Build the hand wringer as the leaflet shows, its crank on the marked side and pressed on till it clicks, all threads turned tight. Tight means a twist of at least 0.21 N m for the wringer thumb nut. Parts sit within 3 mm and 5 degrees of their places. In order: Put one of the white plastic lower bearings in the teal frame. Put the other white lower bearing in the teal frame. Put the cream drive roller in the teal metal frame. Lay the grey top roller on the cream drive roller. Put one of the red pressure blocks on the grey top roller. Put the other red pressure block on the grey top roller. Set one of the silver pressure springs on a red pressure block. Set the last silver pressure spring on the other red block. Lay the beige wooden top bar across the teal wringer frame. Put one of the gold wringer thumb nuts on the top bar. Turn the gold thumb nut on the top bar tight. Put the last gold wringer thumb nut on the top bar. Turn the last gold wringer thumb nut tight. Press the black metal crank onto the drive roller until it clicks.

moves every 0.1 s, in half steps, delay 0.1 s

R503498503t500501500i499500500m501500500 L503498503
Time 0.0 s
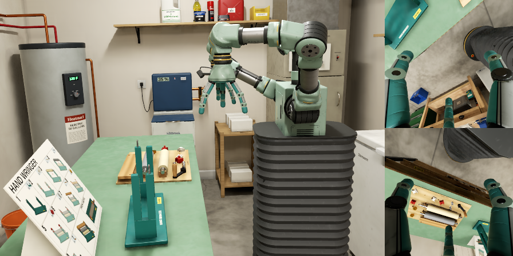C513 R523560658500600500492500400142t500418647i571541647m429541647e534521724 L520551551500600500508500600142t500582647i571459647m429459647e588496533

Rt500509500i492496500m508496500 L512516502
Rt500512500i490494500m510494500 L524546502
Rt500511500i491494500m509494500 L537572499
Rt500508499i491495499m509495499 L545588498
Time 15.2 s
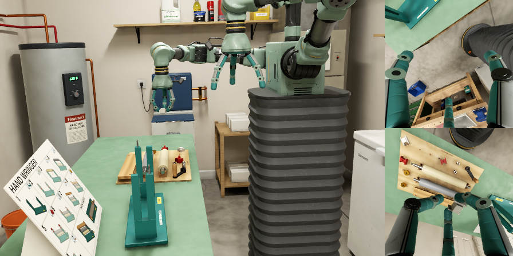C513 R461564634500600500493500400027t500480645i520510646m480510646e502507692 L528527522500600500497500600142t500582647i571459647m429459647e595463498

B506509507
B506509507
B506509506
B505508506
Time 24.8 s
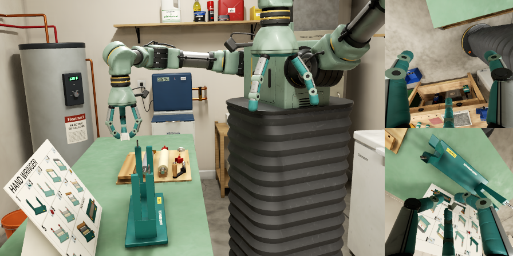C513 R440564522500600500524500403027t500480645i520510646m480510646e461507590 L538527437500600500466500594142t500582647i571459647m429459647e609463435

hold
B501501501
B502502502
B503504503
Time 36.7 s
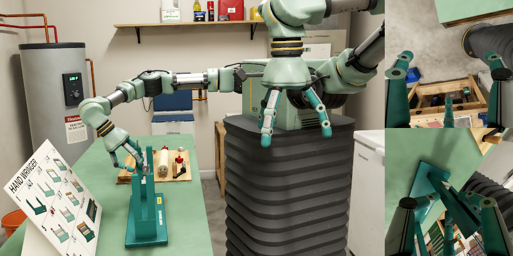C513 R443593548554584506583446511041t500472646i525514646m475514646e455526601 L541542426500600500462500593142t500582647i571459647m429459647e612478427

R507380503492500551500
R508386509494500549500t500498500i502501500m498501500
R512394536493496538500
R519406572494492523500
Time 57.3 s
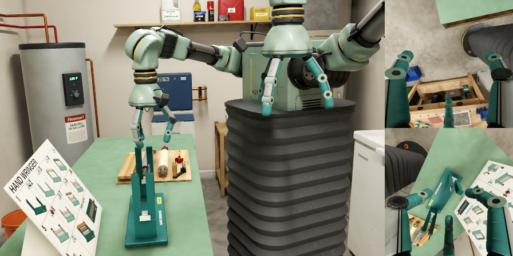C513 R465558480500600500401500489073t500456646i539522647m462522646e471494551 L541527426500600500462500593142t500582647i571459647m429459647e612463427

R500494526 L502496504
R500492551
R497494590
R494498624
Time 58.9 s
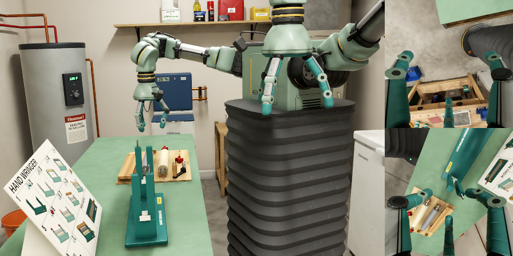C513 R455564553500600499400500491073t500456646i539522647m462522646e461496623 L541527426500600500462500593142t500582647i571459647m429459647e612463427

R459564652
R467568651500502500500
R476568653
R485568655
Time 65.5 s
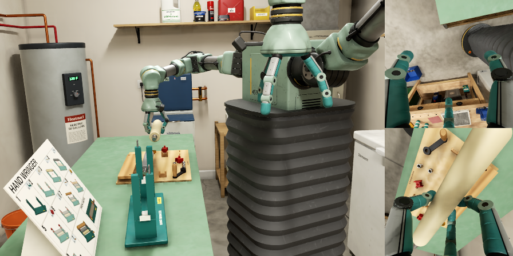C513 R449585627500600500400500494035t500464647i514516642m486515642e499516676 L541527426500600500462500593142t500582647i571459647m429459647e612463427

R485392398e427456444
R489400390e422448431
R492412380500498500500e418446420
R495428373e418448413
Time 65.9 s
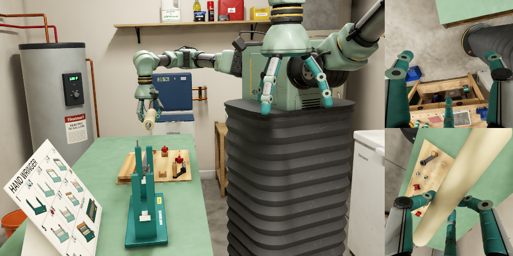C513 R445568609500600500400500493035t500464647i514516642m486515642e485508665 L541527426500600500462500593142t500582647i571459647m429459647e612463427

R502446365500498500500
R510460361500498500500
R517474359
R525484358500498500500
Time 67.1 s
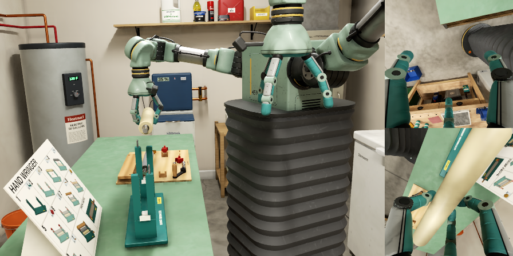C513 R452559547500600501400500490035t500464647i514516642m486515642e458500617 L541527426500600500462500593142t500582647i571459647m429459647e612463427

R501498359
R500508364498498499500
R501530390
R501554423
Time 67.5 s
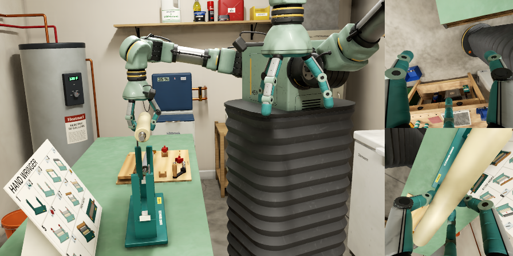C513 R452560524500600501401500489035t500464647i514515642m486515642e456499595 L541527426500600500462500593142t500582647i571459647m429459647e612463427

R502560460499498502500
R500552484
R501532498e497536487
R503516503e498526493
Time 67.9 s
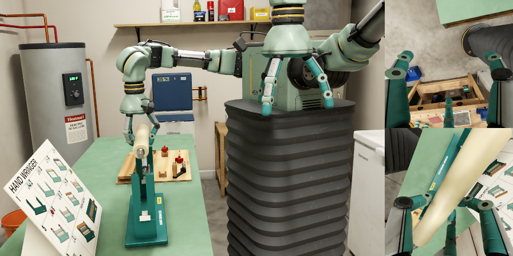C513 R452569514500600501401500488035t500464647i514515642m486515642e456505584 L541527426500600500462500593142t500582647i571459647m429459647e612463427

Re499514494
hold
hold
hold
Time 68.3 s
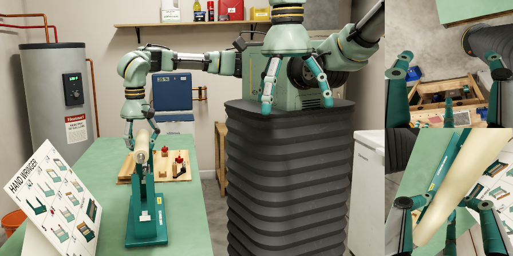C513 R452572514500600500401500488035t500464647i514515642m486515642e456508584 L541527426500600500462500593142t500582647i571459647m429459647e612463427

hold
hold
hold
hold
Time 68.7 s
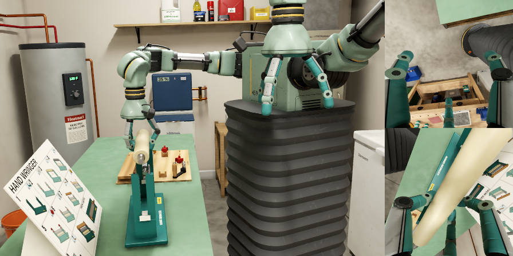C513 R452572514500600500401500488035t500464647i514515642m486515642e456508584 L541527426500600500462500593142t500582647i571459647m429459647e612463428

R502494504
R502496507
R501498508
hold
hold
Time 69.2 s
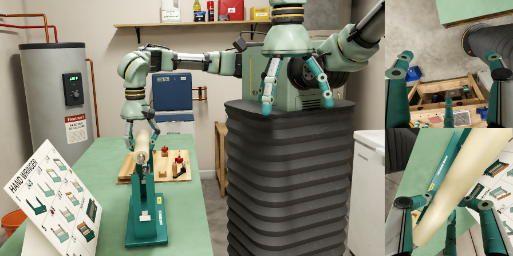C513 R452573514500600500401500487035t500464647i514515642m486515642e456508585 L541527426500600500462500593142t500582647i571459647m429459647e612463428

hold
hold
R503508503498500499500
R503524503497500497500
R503536503
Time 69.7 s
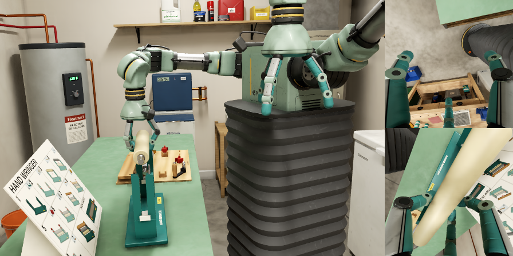C513 R452573514500600500401500487035t500464647i514515642m486515642e456509585 L541527426500600500462500593142t500582647i571459647m429459647e612463428

R502538504
R500530503
R500526503
R503524503
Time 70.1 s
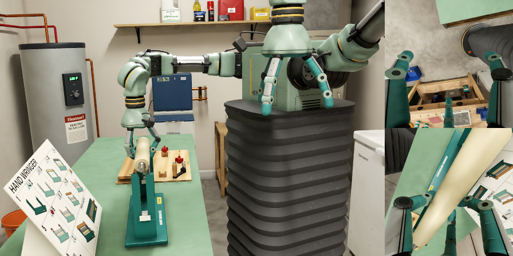C513 R451580514501600499401501488035t500464647i514515642m486515642e455514585 L541527426500600500462500593142t500582647i571459647m429459647e612463428

R503524503
hold
R502506504
hold
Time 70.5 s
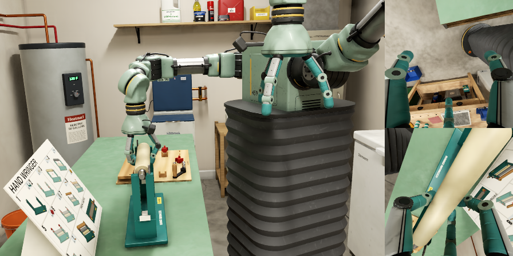C513 R452584514501600499401501488035t500464647i514515642m486515642e455516585 L541527426500600500462500593142t500582647i571459647m429459647e612463428

hold
hold
hold
R503520503
R503548503
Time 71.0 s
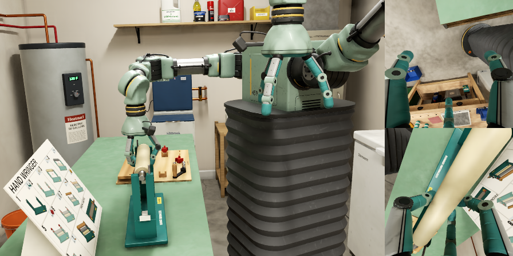C513 R452585514501600499401500487035t500464647i514515642m486515642e455517585 L541527426500600500462500593142t500582647i571459647m429459647e612463428

R503580503
R502596504
R502594504
R502584504
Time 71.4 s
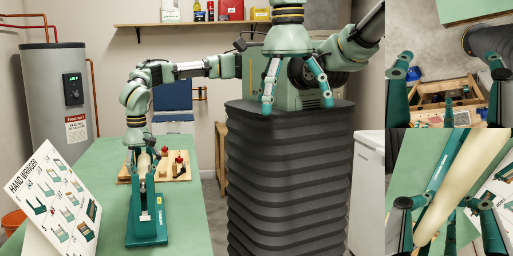C513 R452597514501600499401501488035t500464647i514515642m486515642e456526584 L541527426500600500462500593142t500582647i571459647m429459647e612463428

R503562503
R503542503
R503522503
R503510503
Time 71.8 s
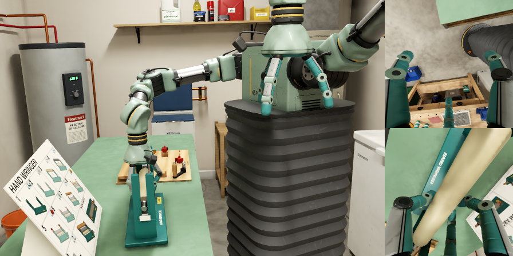C513 R452608514501600499401501487035t500464647i514515642m486515642e457532583 L541527426500600500462500593142t500582647i571459647m429459647e612463428

hold
hold
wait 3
Ri489489493m511489493
R502498504t500520493i493489495m506490495
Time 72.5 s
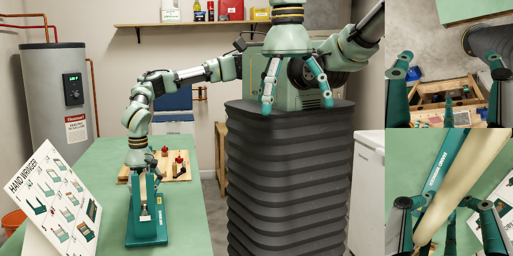C513 R452610514501600499401501487035t500465647i513516642m487516642e457532583 L541527426500600500462500593142t500582647i571459647m429459647e612463428

Rt500509497i506496501m494497501
Rt500496499i520504504m480504504
Rt500492500i524506504m477506504
Rt500492500i524507503m476506503
R500498503i513504501m487504501
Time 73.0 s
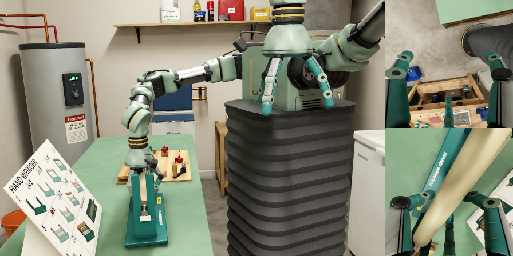C513 R452610514501600499401501487060t500459646i531520646m469520646e457532583 L541527426500600500462500593142t500582647i571459647m429459647e612463427

Rt500498500i504501500m496501500
Ri499499500m501500500
R503484503t500501500
R503458503t500499500i500501500m500501500e497484503
R502420504i501501500
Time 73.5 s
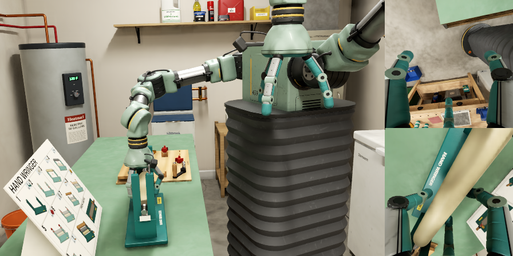C513 R452609514501600499401501487072t500456646i538522646m462522646e457531583 L541527426500600500462500593142t500582647i571459647m429459647e612463427

R500382503
R500352503
R503338503
R502334510500504500500
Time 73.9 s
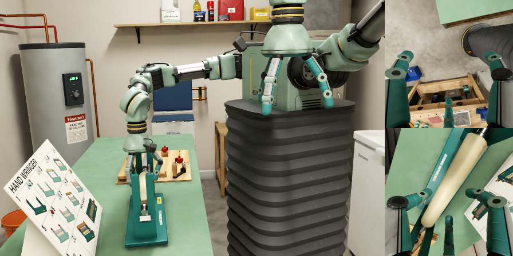C513 R451595514500600499401500487074t500455646i539523646m461523646e456523585 L541527426500600500462500593142t500582647i571459647m429459647e612463427

R501336521500512500500
R499364548500532500500
R497404583501558498500e499454574
R495448611501580498500e498488601
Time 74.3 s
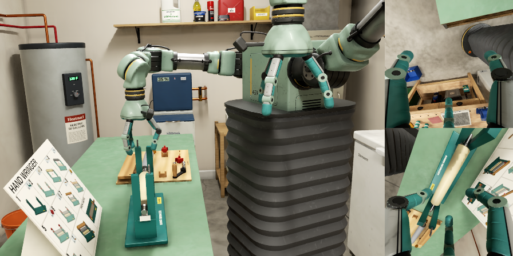C513 R451570516500600498400500493074t500455646i539523646m461523646e456507588 L541527426500600500462500593142t500582647i571459647m429459647e612463427

R492476627500592497500e500512618
R493490633500596497500
R493496633501598498500
R493500633501598498500
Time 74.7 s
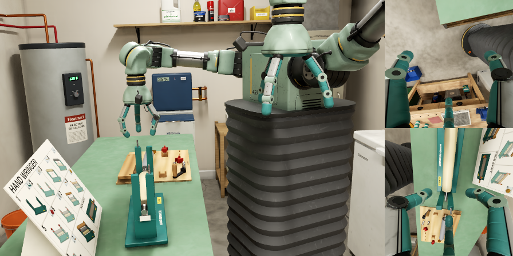C513 R450564534500600498407501537074t500455646i539523646m461523646e456506606 L541527426500600500462500593142t500582647i571459647m429459647e612463427

R494500631501598498500
R493510633501598498500
R493522633501598498500
R491540635501598498500
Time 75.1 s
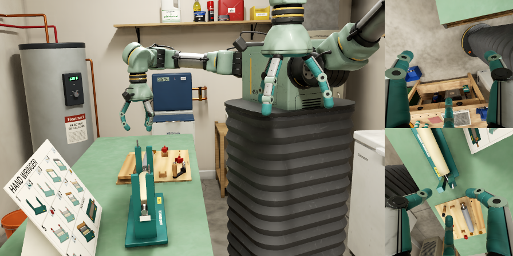C513 R448565556500600498444502583074t500455646i539523646m461523646e461510630 L541527426500600500462500593142t500582647i571459647m429459647e612463427

R490552633501598498500
R490562633501598498500
R488564632502598501500
R488566632502598501500
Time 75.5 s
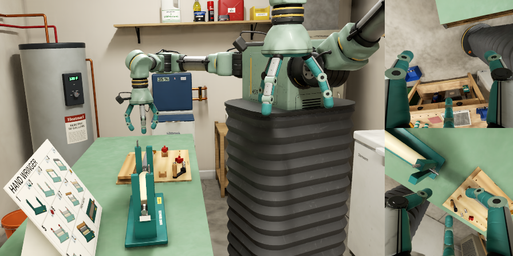C513 R447572574500600498486502599074t500455646i539523646m461523646e467515643 L541527426500600500462500593142t500582647i571459647m429459647e612463427

R491566632503598500500
R495566633501598498500
R498566632500598500500
R500568634500598500500
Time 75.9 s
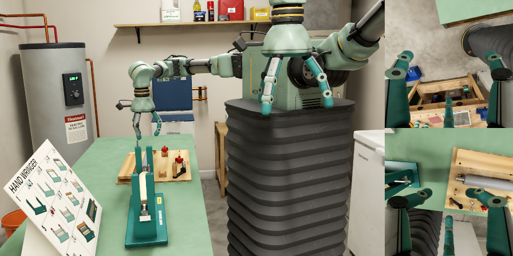C513 R445584597500600499544501590074t500455646i539523646m461523646e480522661 L541527426500600500462500593142t500582647i571459647m429459647e612463427

R498568632502598501500
R495566633502598501500
R494566631502598501500
R494566624502592501500
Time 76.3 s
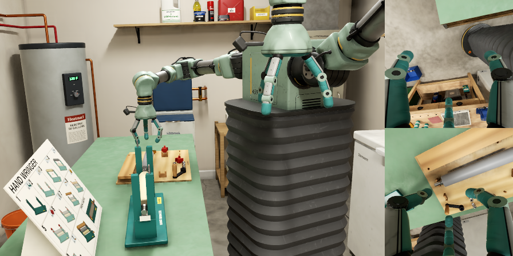C513 R444595618500600499583500555074t500455646i539523646m461523646e492523671 L541527426500600500462500593142t500582647i571459647m429459647e612463427

R495568614500584500500
R497564590500566500500
R498554566500548500500
R500540538502530501500
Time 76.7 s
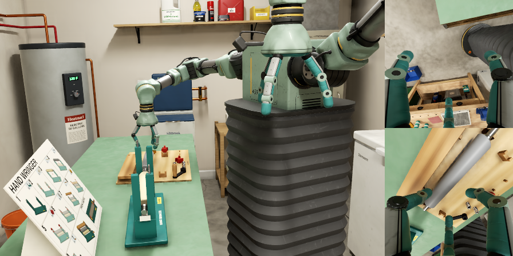C513 R443605634500600499599500515074t500455646i539523646m461523646e497524674 L541527426500600500462500593142t500582647i571459647m429459647e612463427

R501524521
R502512510
hold
R502500501
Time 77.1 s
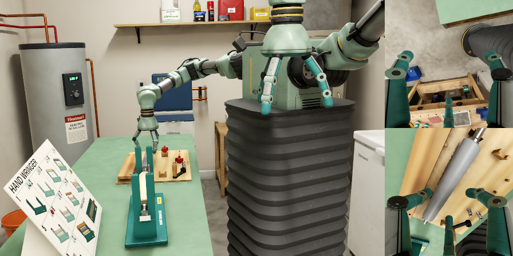C513 R442610638500600500600500505074t500455646i539523646m461523646e497524675 L541527426500600500462500593142t500582647i571459647m429459647e612463427

hold
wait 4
R503498497
hold
R501498496
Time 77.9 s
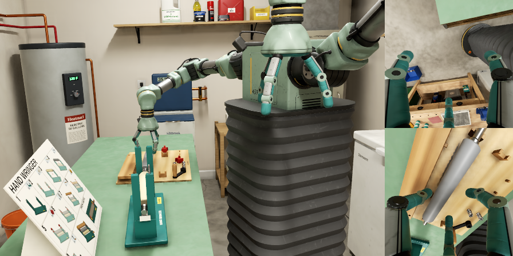C513 R442610638500600500600500505074t500455646i539523646m461523646e497524674 L541527426500600500462500593142t500582647i571459647m429459647e612463427

R503496497
hold
hold
hold
R502518501
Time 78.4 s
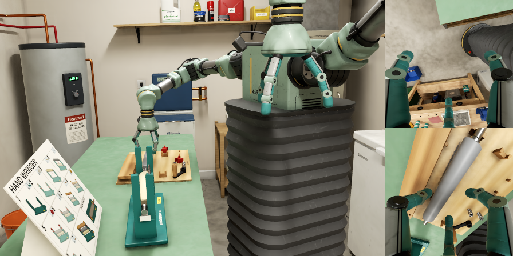C513 R442610638500600500600500505074t500455646i539523646m461523646e497525674 L541527426500600500462500593142t500582647i571459647m429459647e612463427

R502540501
R502560501
R502566501498502499500
R502560501
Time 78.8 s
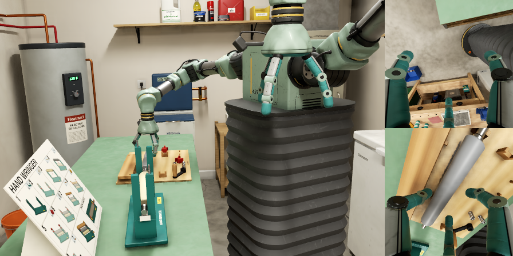C513 R442616638500600500600500505074t500455646i539523646m461523646e495527673 L541527426500600500462500593142t500582647i571459647m429459647e612463427

R503550500t500504500i497498500m503498500
R503534500t500512500i490494500m510494500
R503522500i490494500
Rt500512500i490494500m510494500
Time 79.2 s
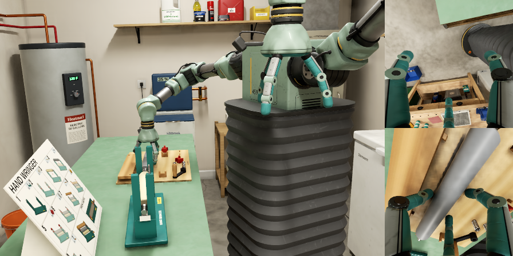C513 R442624638500600499600500504062t500461647i534520647m466520646e494530671 L541527426500600500462500593142t500582647i571459647m429459647e612463427

Rt500498500i493496500m510494500
Rt500508498i492495498m507495498
Rt500517494i485490493m514490493
Rt500525491i478487488m521487488
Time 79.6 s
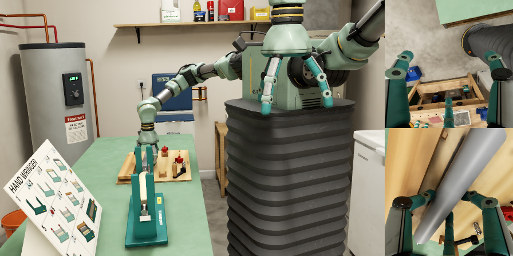C513 R442625638500600500600500504049t500461647i525516646m475516646e494531671 L541527426500600500462500593142t500582647i571459647m429459647e612463427

Rt500523492i481487490m518487490
Rt500525492i483487491m517486491
Ri488487493m512487493
hold
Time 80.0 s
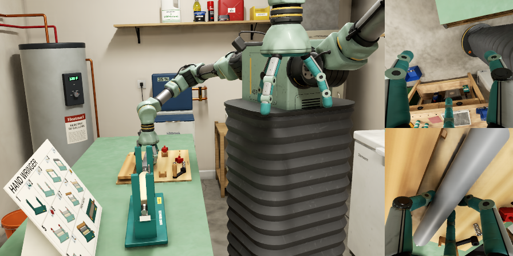C513 R442626638501600500600499504037t500464646i515515642m484515642e494531671 L541527426500600500462500593142t500582647i571459647m429459647e612463427

hold
R501484498
R501474498
R501460498
R504442498
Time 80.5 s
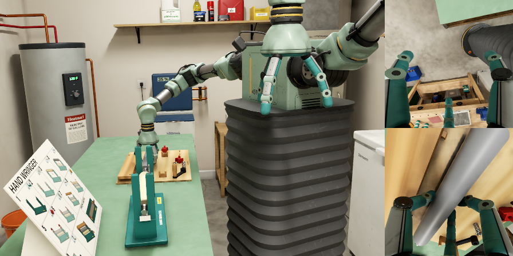C513 R442625638501600500600499504036t500464647i515515642m485516642e494531671 L541527426500600500462500593142t500582647i571459647m429459647e612463427

R503412497
R503380493
R505356478
R510352456
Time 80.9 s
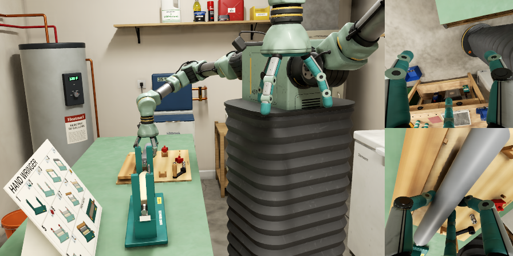C513 R442615638500600500600500504036t500464647i515516642m485516642e496526673 L541527426500600500462500593142t500582647i571459647m429459647e612463427

R511360432502498501500
R513372410
R514380398
R513386392500498500500
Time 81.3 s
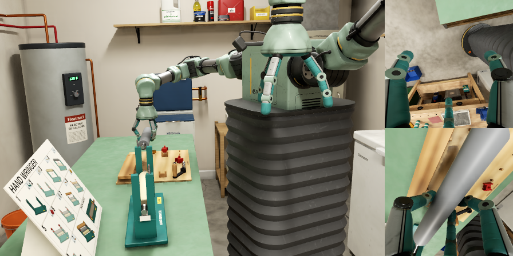C513 R443594630500600500600500505036t500464647i515516642m485516642e496522674 L541527427500600500462500593142t500582647i571459647m429459647e612463427

R510388389e435488453
R508388388e430484446
R505390386500498500500e422476434
R505394383
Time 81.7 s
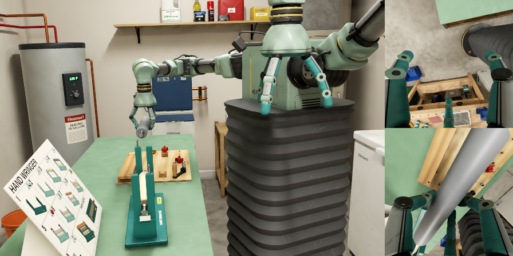C513 R444577613500600500600500505036t500464647i515516642m485516642e488521668 L541527426500600500462500593142t500582647i571459647m429459647e612463427

R506408376
R508422370500498500500
R513446361
R519466356500498500500
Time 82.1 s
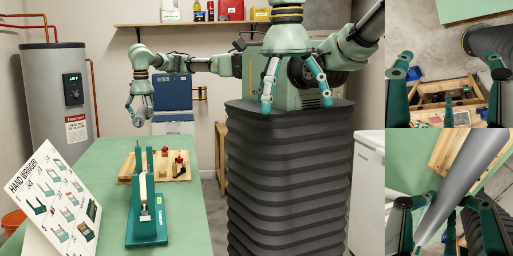C513 R445562591500600500600500506036t500464647i515516642m485516642e472516652 L541527426500600500462500593142t500582647i571459647m429459647e612463427

R530480352
R537488353500498500500
R540492352
R537494353499498502500
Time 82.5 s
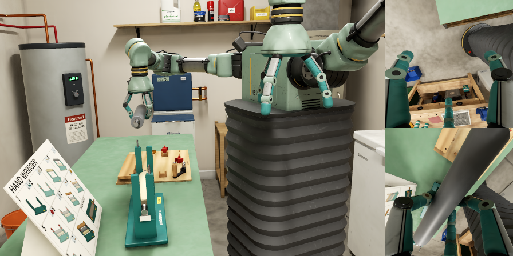C513 R448560569500600501600500507036t500464647i515516642m485516642e462516633 L541527426500600500462500593142t500582647i571459647m429459647e612463427

R533494352499498502500
R527492352
R526492351497498500500
R523494351497498500500
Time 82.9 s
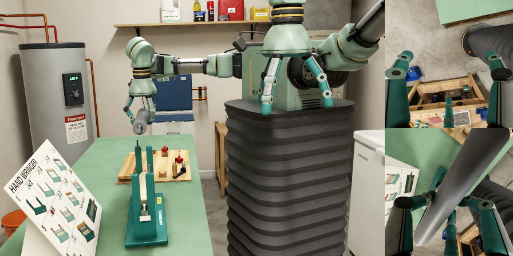C513 R453560548500600501600500508036t500464647i515516642m485516642e457517616 L541527426500600500462500593142t500582647i571459647m429459647e612463427

R522498353499496502500
R519508359e502512355 Le491498498
R518532386e508530383
R513556420e510550418
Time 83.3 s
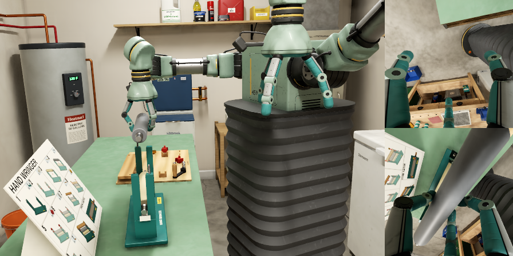C513 R456561522500600501600500510036t500464647i515516642m485516642e455518589 L541527426500600500462500593142t500582647i571459647m429459647e612463427

R508564458e508550455
R504554485e505544484
R503534497e503528493
R503518503e502516494
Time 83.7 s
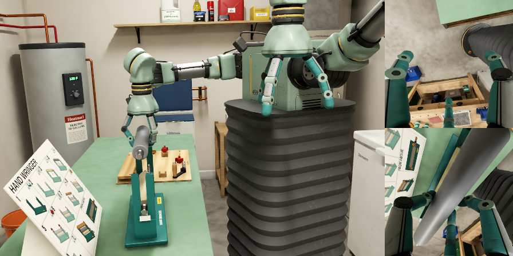C513 R457571514500600501600500510036t500464647i514516642m485516642e456525584 L541527426500600500462500593142t500582647i571459647m429459647e612463427

Re501504496
hold
hold
hold
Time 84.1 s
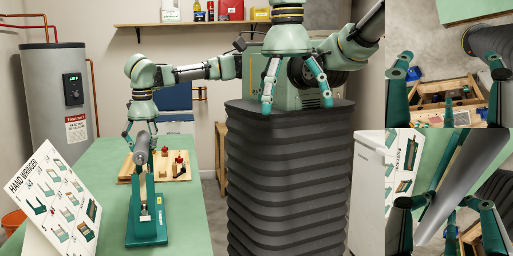C513 R457573514500600500599500510036t500464647i514516642m485516642e456526583 L541527426500600500462500593142t500582647i571459647m429459647e612463427

hold
hold
hold
hold
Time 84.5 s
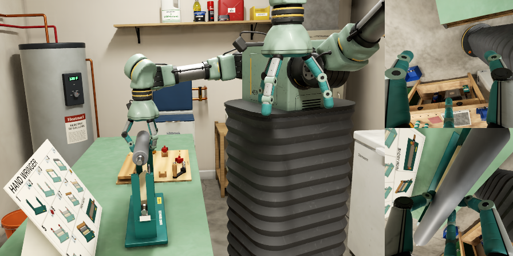C513 R457573514500600500599500510036t500464647i514516642m485516642e456526584 L541527426500600500462500593142t500582647i571459647m429459647e612463427

R502494507
hold
hold
R503492505
hold
